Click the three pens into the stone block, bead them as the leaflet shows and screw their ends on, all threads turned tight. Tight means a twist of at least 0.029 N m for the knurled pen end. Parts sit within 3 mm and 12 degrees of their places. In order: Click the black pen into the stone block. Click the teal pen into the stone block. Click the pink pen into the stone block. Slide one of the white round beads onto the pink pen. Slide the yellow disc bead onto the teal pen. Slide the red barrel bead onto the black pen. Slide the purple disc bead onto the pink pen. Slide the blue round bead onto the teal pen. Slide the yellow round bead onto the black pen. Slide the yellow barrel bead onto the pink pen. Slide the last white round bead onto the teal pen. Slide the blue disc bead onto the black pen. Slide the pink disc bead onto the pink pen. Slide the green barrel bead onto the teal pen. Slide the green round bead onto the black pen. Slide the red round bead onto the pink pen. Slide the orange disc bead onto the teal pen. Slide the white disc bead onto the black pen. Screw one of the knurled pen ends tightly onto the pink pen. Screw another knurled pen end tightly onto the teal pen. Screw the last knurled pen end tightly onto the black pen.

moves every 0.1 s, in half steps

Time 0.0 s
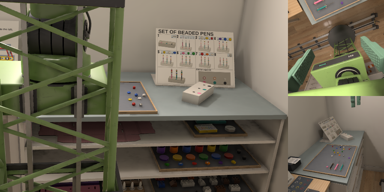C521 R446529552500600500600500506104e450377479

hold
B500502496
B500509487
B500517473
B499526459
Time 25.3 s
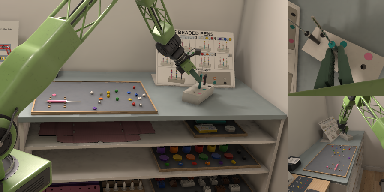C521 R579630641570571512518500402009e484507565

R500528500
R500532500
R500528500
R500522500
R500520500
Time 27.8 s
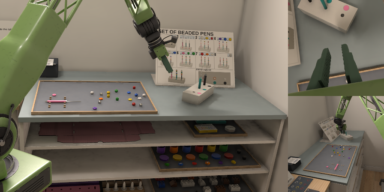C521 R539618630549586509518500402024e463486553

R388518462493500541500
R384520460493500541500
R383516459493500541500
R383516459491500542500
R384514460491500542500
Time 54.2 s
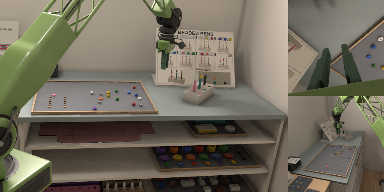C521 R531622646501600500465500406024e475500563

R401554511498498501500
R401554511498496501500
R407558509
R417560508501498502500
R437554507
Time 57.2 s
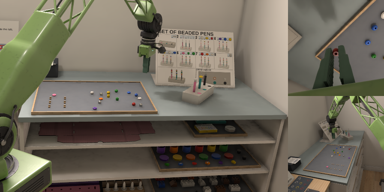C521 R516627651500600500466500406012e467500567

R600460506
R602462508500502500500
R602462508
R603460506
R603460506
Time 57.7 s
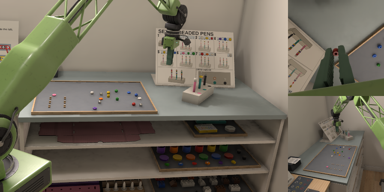C521 R543616652499600500465500406012e481507566

R602460508502502499500
R602464508
R603470506499502498500
R606482507
R604494508
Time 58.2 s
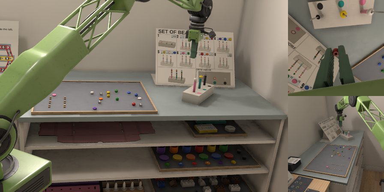C521 R570607654500600499464499407012e497522568

R590506507
R566512506
R541512504
R517506501502500499500
hold
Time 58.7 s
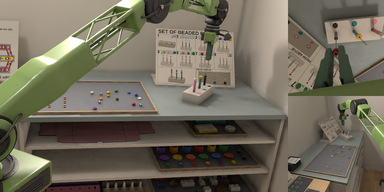C521 R586609655500600500464500407012e507537570

hold
hold
hold
R500510500
R500520503
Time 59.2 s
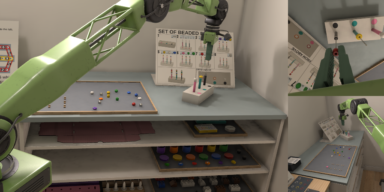C521 R585609655500600500464500407012e507537570

R500526503
R500528500
R499542498
R500558500
R500560500
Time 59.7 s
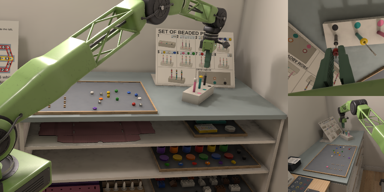C521 R585620655500600500464500407012e508539571

R500548500
R500526500
R500510500
hold
hold
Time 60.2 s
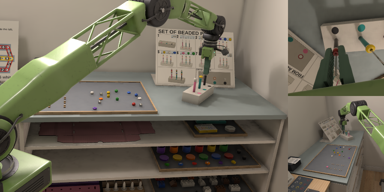C521 R585626655500600500464500407012e508541572

R500500500500500500512
hold
hold
hold
R500496500
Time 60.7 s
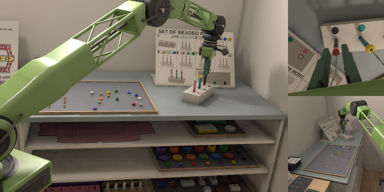C521 R585626655500600500464500407024e508541571

R500478500
R500452500
R500424500
R496408498
R472420482
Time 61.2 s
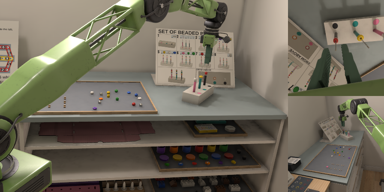C521 R585612655500600500464500407024e507537570

R443444465
R423470453
R416492448
R411506445
R409508444
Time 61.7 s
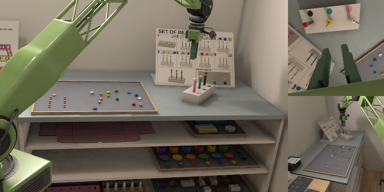C521 R566605643501600500464501407024e492509559

R409514444498502501500
R411520445
R412524447
R413524445500502500500
R413528445
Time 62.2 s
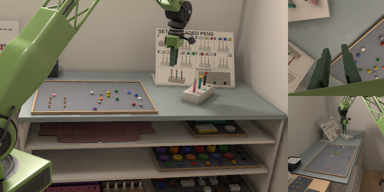C521 R540612627501600500462501407024e478491550

R411528445
R412528447
R412526444498502501500
R412528447
R412528447
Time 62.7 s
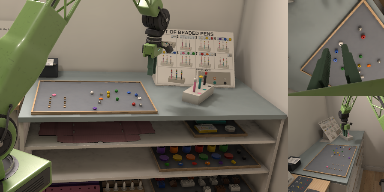C521 R516619612501600500462500408024e466480543

R412528447500502503500
R412528444
R412528447500502500500
R411528445
R411528445
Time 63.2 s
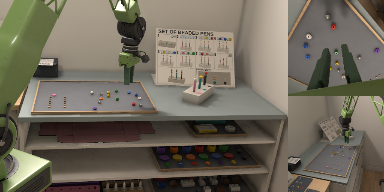C521 R492627598501600501460501408024e455473538

R413528445498502501500
R413528445
R412530447
R416536448
R425546453
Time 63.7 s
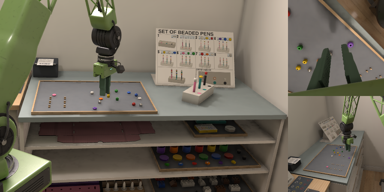C521 R469636584501600500459500409024e446469537

R444546466
R462536477
R482520489
R495506497
R500500500500502500500
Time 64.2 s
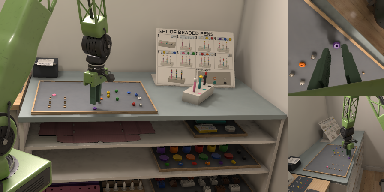C521 R463642580500600500459500409024e444471542

R500500500
hold
R500502500
R499510498
R499522498
R499530498
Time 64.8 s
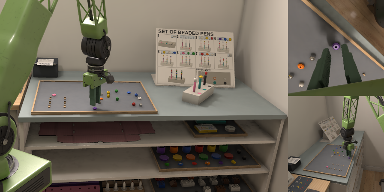C521 R463645579500600500459500409024e445473544

R500530500
R500520500
R500512500
hold
hold
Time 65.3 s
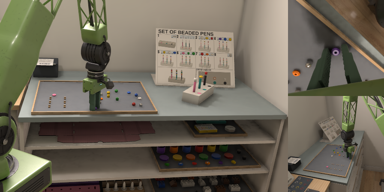C521 R462650579500600500459500409024e447476548

R500500500501500502490
hold
hold
hold
R500496500
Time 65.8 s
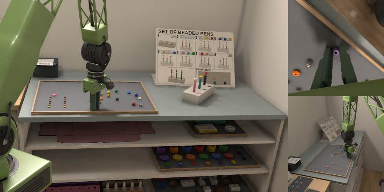C521 R462650579500600500459500409016e447476548

R500476500500500500497
R504452502
R519428507
R538416517
R564426529
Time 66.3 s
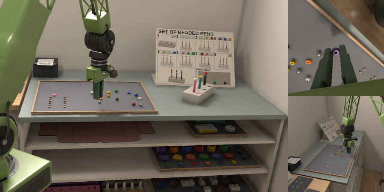C521 R465638580500600501459500409016e444468536

R586446539500498500500
R599464544
R600468543
R600470546499500498500
R601470547
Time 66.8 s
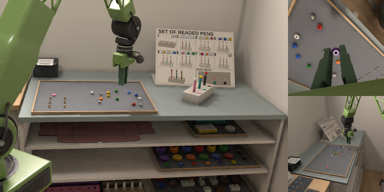C521 R491624592500600500460500409016e453469533

R600470546
R602470544500498500500
R600470546
R600472546
R600470546
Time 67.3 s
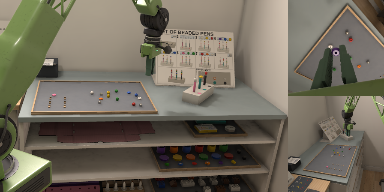C521 R518616604499600500460499408016e465476536

R600470546
R600470546
R600472546
R602474544502498499500
R600478546
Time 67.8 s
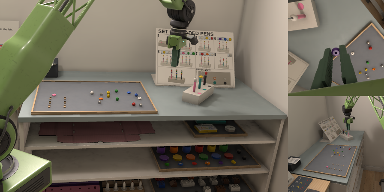C521 R542608615499600500461499408016e479486542

R600490546
R597502546
R579512537
R558512524
R530508514
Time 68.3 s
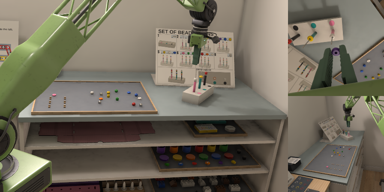C521 R567607626499600500461500408016e493501549

R511506506
hold
hold
R499510498
R499520498
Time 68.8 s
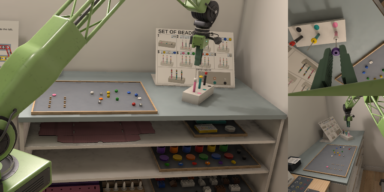C521 R569608627500600500461500408016e494502550

R500524500
R500522500
R500532500
R500546500
R500550500
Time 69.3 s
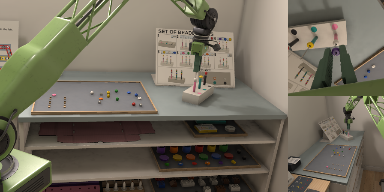C521 R569617627500600500461500408016e496505552

R500540500
R500522500
hold
hold
hold
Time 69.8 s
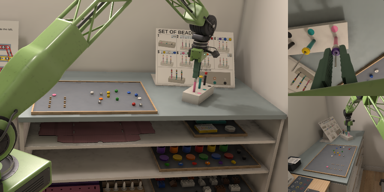C521 R569623627500600500461500408016e497507553

R500502500500500500508
hold
hold
hold
R500494500
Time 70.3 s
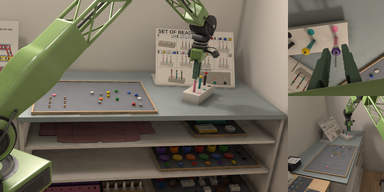C521 R569623627500600500461500408024e497507553

R500474500
R497450500
R493422501
R482412500
R446438499
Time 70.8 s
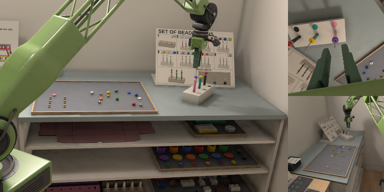C521 R567608627500600500461500408024e493501550

R412480496
R397520497
R401544495500502500500
R405556497
R407560496
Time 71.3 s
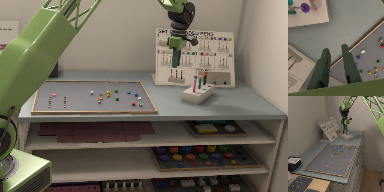C521 R542613626500600500460501408024e479491549

R407560496498502501500
R407562496
R408564497
R410562496
R412564496
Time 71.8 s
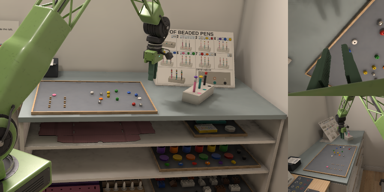C521 R518630625500600500460500409024e469489554

R421566497500502500500
R439556497
R461540497
R480520499
hold
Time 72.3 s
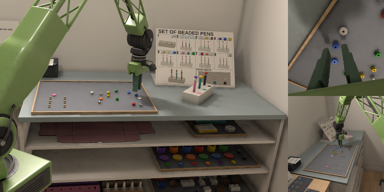C521 R503642624500600500459500409024e465491560

hold
hold
R501512502
R501526502
R501532502
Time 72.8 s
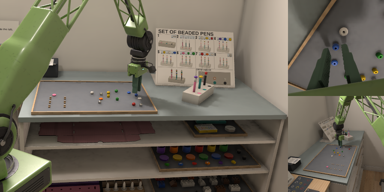C521 R504645624500600500459500409024e465493561

R502526499
R502518499
R501510502
hold
hold
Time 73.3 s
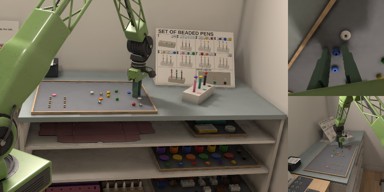C521 R504649625500600500459500409024e467495563

R500500500500500500488
hold
hold
hold
R500496500
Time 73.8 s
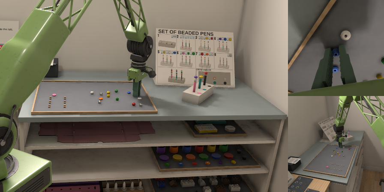C521 R504649625500600500459500409014e467495563

R500476500
R503450500
R518424503
R538412507
R561420513500498500500
